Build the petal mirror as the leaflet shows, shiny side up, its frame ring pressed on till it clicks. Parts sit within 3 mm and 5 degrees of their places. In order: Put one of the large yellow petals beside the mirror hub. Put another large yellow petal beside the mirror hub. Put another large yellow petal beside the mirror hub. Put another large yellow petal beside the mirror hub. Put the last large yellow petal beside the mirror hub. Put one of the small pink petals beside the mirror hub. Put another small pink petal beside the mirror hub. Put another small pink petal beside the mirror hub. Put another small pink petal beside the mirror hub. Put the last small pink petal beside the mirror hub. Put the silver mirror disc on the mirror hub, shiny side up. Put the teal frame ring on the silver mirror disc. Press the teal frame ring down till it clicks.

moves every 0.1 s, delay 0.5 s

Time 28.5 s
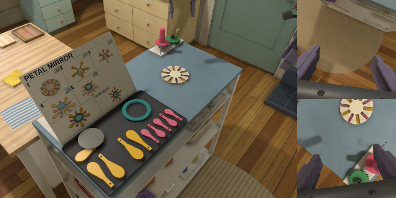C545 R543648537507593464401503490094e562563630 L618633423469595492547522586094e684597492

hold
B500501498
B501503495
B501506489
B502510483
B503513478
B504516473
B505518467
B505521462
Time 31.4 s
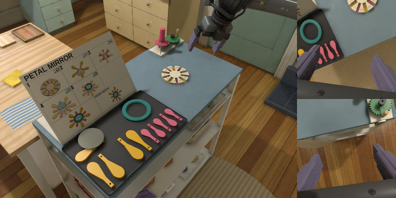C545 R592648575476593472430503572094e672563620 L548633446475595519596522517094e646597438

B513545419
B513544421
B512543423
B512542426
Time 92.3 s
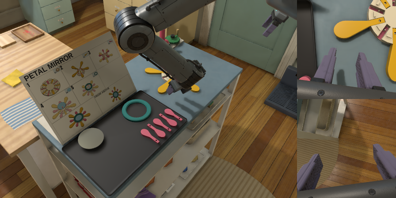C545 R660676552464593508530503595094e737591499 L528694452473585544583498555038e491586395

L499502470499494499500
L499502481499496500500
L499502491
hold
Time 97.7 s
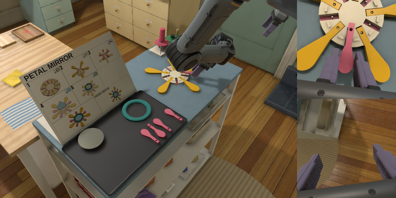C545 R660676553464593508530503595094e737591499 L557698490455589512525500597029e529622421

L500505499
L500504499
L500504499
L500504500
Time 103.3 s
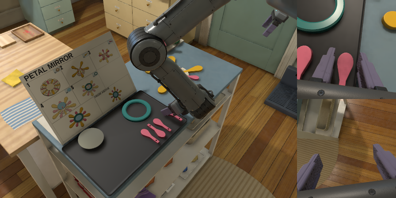C545 R660676552464593508530503595094e737591499 L521702432454579542567500574036e499596390

L501479504500501500500
L503479518
L506483535500502500500
L509489547500503500500
L509494550500503500500
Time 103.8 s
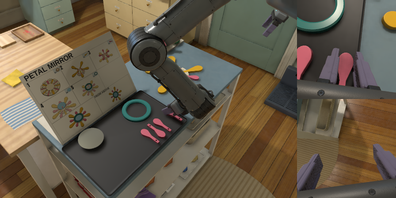C545 R660676552464593508530503595094e737591499 L521702432454579542567500574029e499596390

L510497550500503500500e501507524
L510498551500503500500
L509499551500503500500
L509500550500503500500
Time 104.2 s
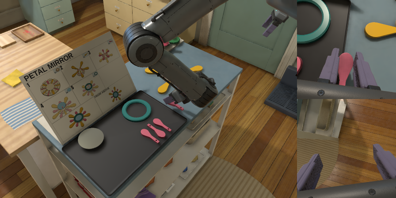C545 R660676552464593508530503595094e737591499 L522694440455579542569500573029e496594391

L510501550500503499500
L510502550500503499500
L509504545500503500500
L508506538500503500500
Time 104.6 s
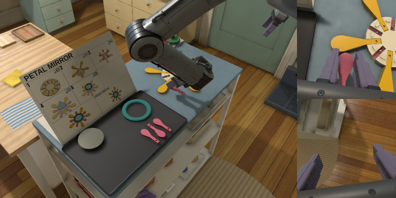C545 R660676553464593508530503595094e737591499 L527692465457579545572500569029e497597401

L506508526
L503508515500501499500
L501505506
L500501502500501500500
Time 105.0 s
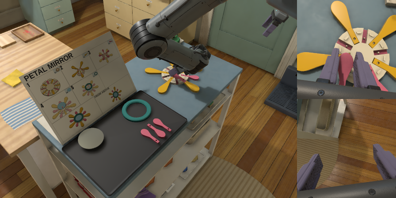C545 R660676553464593508530503595094e737591499 L532693487459579547575500566029e500601410

hold
hold
L495500505
L489501512
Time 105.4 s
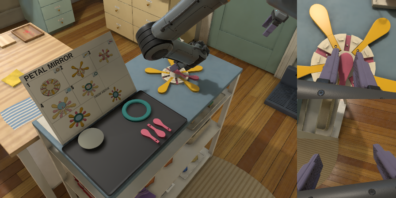C545 R660676552464593508530503595094e737591499 L534696497461579547577500564029e505606415

L484501519
L481501523
L479501525
L478502525500499500500
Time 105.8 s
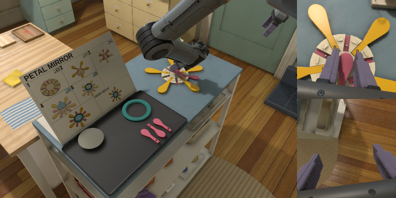C545 R660676552464593508530503595094e737591499 L534696498461579548577500564029e505606415

L481503523
L485505518
L490507511
L495507506
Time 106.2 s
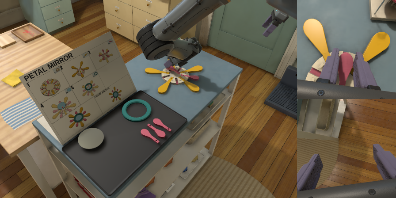C545 R660676552464593508530503595094e737591499 L526697507461579548577500564029e505607416

L498506502
L500506500
L501505500
L502504501
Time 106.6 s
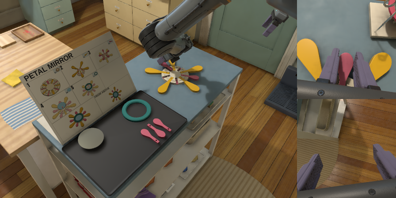C545 R660676553464593508530503595094e737591499 L518699516460579547577500564029e507608420

L500504500
L499503500500500500513
hold
L500501500
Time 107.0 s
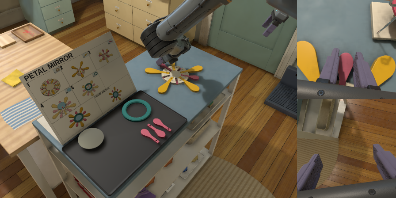C545 R660676552464593508530503595094e737591499 L517702517460579547577500564029e509609421

hold
hold
hold
hold
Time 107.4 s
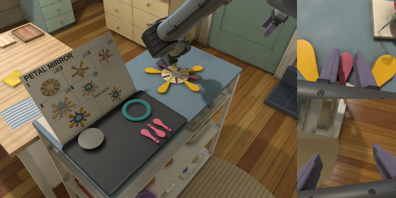C545 R660676552464593508530503595094e737591499 L517703517460579547577500564029e510609422

hold
L500489498500500500496
L499480494
L495481478500499500500
L493486462500498500500
L492492452
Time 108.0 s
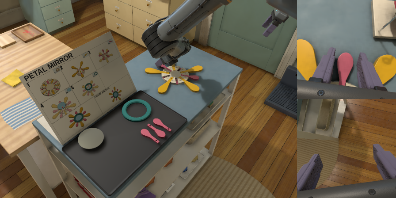C545 R660676552464593508530503595094e737591499 L518703517460579547577500564042e510609422

L492496449500498499500
L491499448
L491500448499498500500
L491500448
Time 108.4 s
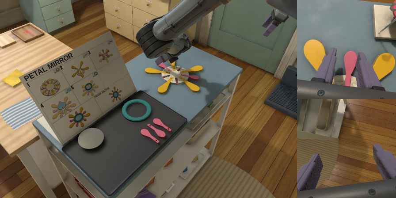C545 R660676553464593508530503595094e737591499 L516696511460579547576500565038e505606417

L491500449500499500500
L491501448500498500500
L491501448500498500500
L492500449500498500500
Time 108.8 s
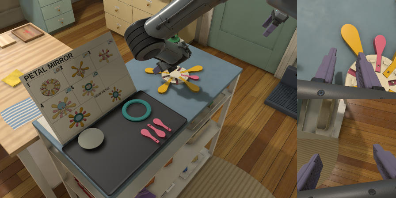C545 R660676552464593508530503595094e737591499 L512694488459579546574500567038e497598403

L491500449500498500500
L491501448500498500500
L491501448
L491500449500498500500
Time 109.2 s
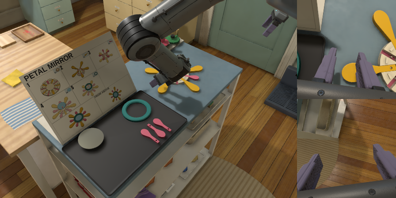C545 R660676552464593508530503595094e737591499 L508694465458580544573500569038e494589392

L491500448
L491501448500498500500
L491501449
L493501454499499500500
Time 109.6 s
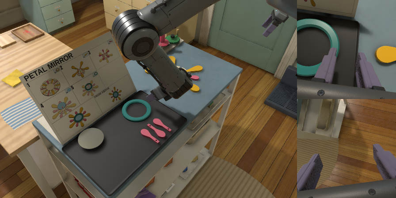C545 R660676552464593508530503595094e737591499 L505694442458580543571499571038e492582382

L493501460499498500500
L495503470
L497503481
L499501492
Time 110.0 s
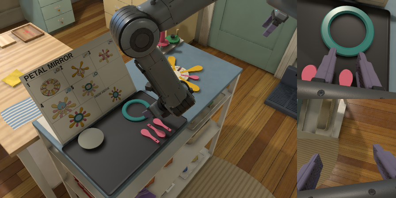C545 R660676552464593508530503595094e737591499 L501694419457580542569499573038e492576376

L500500497
hold
L500501500
L499501501
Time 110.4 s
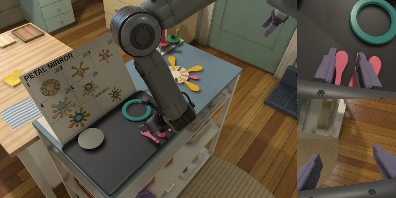C545 R660676552464593508530503595094e737591499 L498695403456580540568500574038e493573373

L497504503
L494509505
L495512506
L497513504
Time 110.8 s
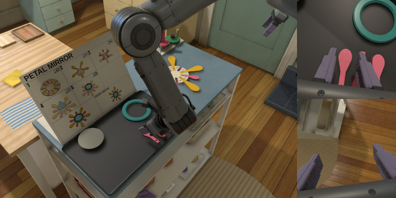C545 R660676552464593508530503595094e737591499 L498695401456580540567500574038e493574372

L499513501
L500511500
L500506500
hold
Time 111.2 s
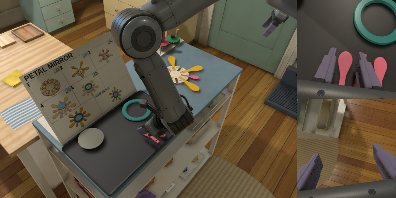C545 R660676552464593508530503595094e737591499 L496698403456580540568500574038e493575373

hold
L499500500500500500483
hold
hold
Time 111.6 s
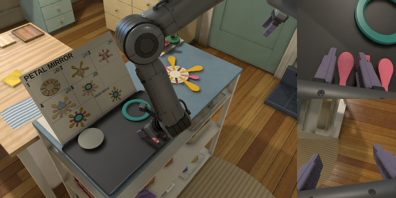C545 R660676552464593508530503595094e737591499 L495703403456580540568500574038e495579373

hold
hold
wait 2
L500500500500500500490
hold
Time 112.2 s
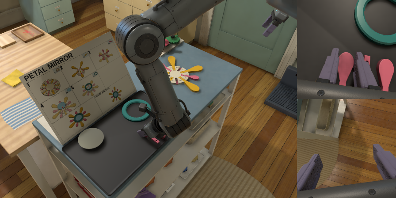C545 R660676552464593508530503595094e737591499 L495703404456580540568500574029e495579374

hold
L501489500500499500500
L502479503500497500500
L505477516500493500500
L511480531500488500500
L516487542500485500500
L518493546500484500500
L518497547500484500500e506529517
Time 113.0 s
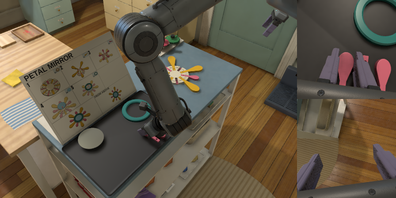C545 R661676552464593508530503595094e737591499 L496700404456580540567500575028e494578373

L518499546500485500500e508533522
L519499547500485500500e512536523
L519500547500484500500
L519501546500484500500
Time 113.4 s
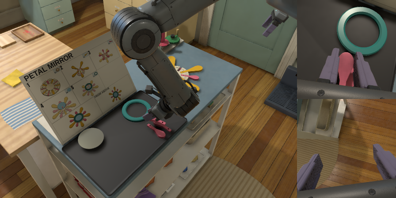C545 R660676552464593508530503595094e737591499 L501693418449580531551500586028e493576375

L519500546500484500500
L518500547500484501500
L519500547500484501500
L519500547500484500500
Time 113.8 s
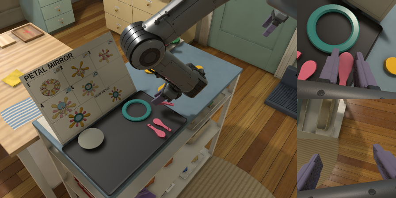C545 R660676552464593508530503595094e737591499 L509692439443580518529500596028e496590383

L519500546500484500500
L520501546500484500500e532520543
L520503546500485500500e537518542
L518506542500486500500e540516535
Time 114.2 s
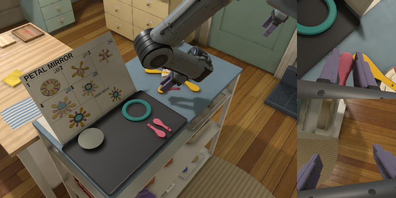C545 R660676552464593508530503595094e737591499 L518692459440580504505499600028e503605403

L515508535500488500500e539513529
L510509523501491499500
L506510513501494500500
L502507504
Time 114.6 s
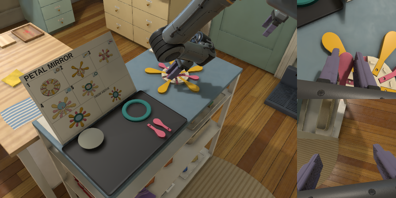C545 R660676552464593508530503595094e737591499 L526693480441580489480500598028e515614422

hold
hold
hold
hold
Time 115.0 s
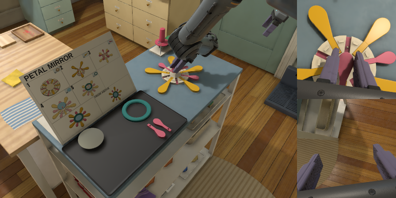C545 R661676553464593508530503595094e737591499 L532696493444580479464500593029e532620435

L493500497
L484500494
L477501491
L473502489
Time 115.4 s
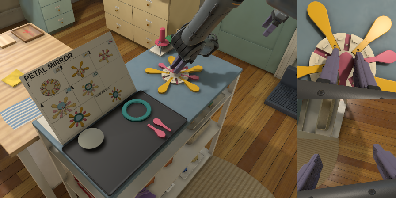C545 R660676552464593508530503595094e737591499 L533698494444580478463500593029e535621436

L470502487
L468502487500500500500
L472503488
L478505491
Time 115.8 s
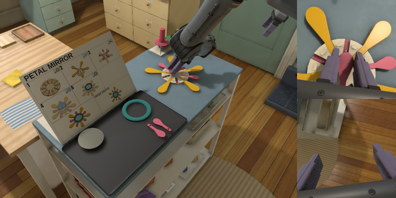C545 R660676552464593508530503595094e737591499 L528698492444580478463500593029e533621434

L486507495
L493508497e510504498
L498507499e510504500
L501505500
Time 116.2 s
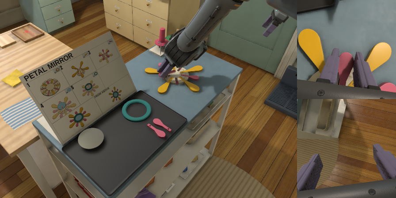C545 R660676552464593508530503595094e737591499 L515699487444580478463500593029e529621426

L500504501
L499504501
L500504501
L500504500500500500514
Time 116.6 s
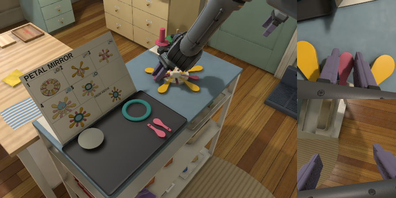C545 R660676552464593508530503595094e737591499 L509702484444580478463500593029e531623422

hold
hold
hold
hold
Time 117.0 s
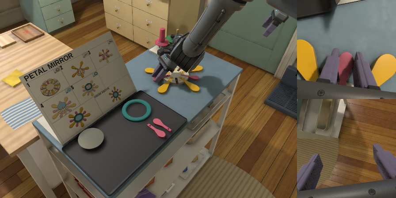C545 R660676552464593508530503595094e737591499 L509704485444580478463500593029e533624423

hold
L500490499500501500496
L500480496500503500500
L499479482500508500500
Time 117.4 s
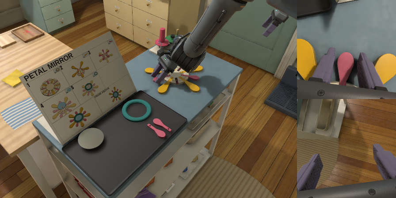C545 R660676552464593508530503595094e737591499 L509704485444580478463500593043e534624423

L500483466500514500500
L502490455500517499500
L502495452500517499500
L503498451499517500500
L502499452500518500500e485480454
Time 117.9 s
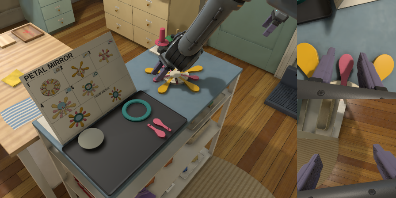C545 R660676553464593508530503595094e737591499 L509699483443580481467499594043e529622421

L502500452500518500500e491479451
L503501451500518500500
L502500452500518500500
L503500452500517500500
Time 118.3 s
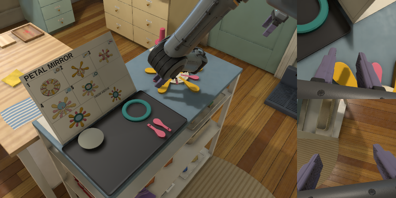C545 R660676552464593508530503595094e737591499 L510695467441581493488500599039e515614402

L504500452500517500500
L504500452500518500500
L503501451500518500500
L503501452500517500500
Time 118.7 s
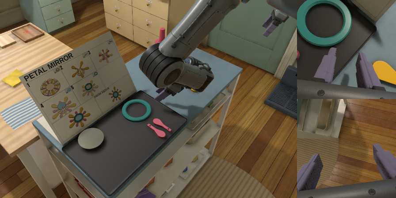C545 R661676552464593508530503595094e737591499 L511695442442581512519500598039e509604382

L503501457500516500500
L503501463500514500500
L502502472500510500500
L502503482500506500500
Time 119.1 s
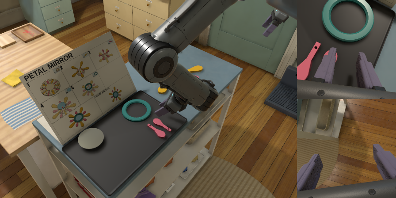C545 R660676552464593508530503595094e737591499 L512694421447581527545500589039e502590371

L501502492500503500500
hold
hold
hold
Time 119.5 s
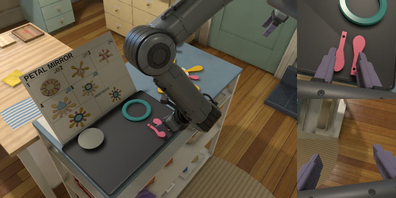C545 R660676552464593508530503595094e737591499 L513695404454581537563500578039e500581366

L496504503
L493509506
L494512505
L497514503
L499513502
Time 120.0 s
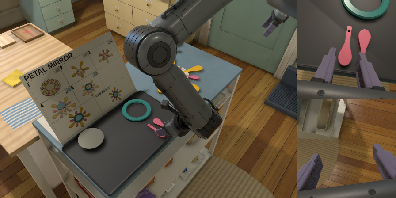C545 R660676552464593508530503595094e737591499 L514696399456581540567500574039e500580365

L499511501
L500506500
hold
hold
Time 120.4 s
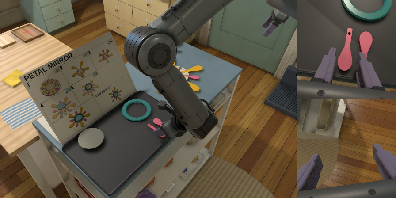C545 R660676553464593508530503595094e737591499 L512699401456581540567500574039e501582365

L499500499500500500482
hold
L500500500
hold
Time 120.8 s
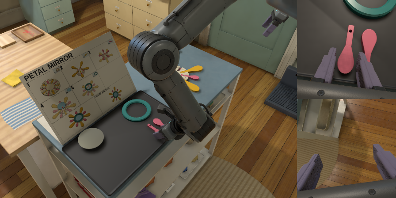C545 R660676552464593508530503595094e737591499 L512704402456581540567500574039e502585366

hold
hold
hold
hold
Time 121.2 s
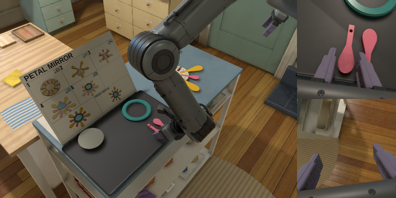C545 R660676552464593508530503595094e737591499 L511704401456581540567500574035e502585366

L500490500500501500500
L501480503500502500500
L505478515500506500500
L510480530500510500500
L514486542500513500500
L516492547500514500500
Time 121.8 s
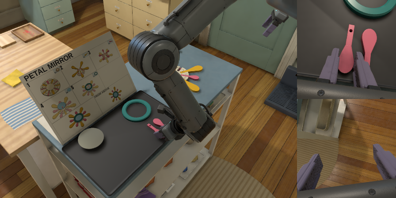C545 R660676552464593508530503595094e737591499 L512703402456581540567500574029e502585366

L517496548500514500500
L517498548500514499500
L517499548500515499500
L517499548500515500500
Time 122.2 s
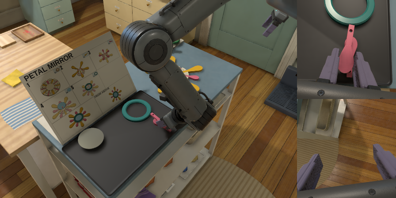C545 R660676552464593508530503595094e737591499 L515694411461581544575500566029e498579367

L518500547500514500500
L517501547500514499500
L517502548500514499500e497511519
L516503547500514500500
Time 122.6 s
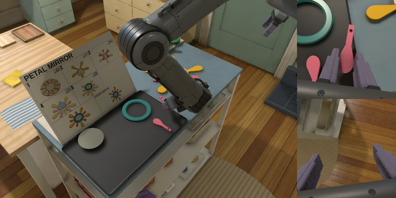C545 R660676552464593508530503595094e737591499 L522692432472581551588500548029e497580371

L515506541500513500500
L513509533500511499500
L508510522500508499500
L504510512500505500500
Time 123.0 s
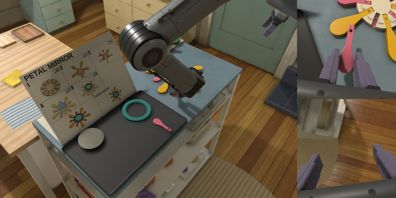C545 R660676552464593508530503595094e737591499 L530693453484581556596500528029e497585376

L502506504
hold
hold
L500504500
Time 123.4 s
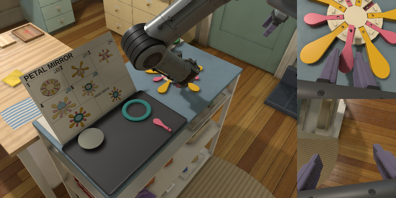C545 R660676552464593508530503595094e737591499 L536696470494581559600500510029e497592385

L500509500
L501509500
L500506500
L500505500
